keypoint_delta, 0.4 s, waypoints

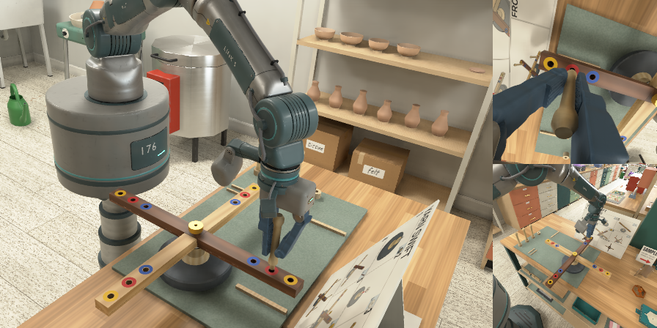R 84 505 612, 2 100 -1, -84 2 54, 12. Base. Camera 654, 4 48 87, 100 -8 0

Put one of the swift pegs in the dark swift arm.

R501507500489501506510500493 B500500500
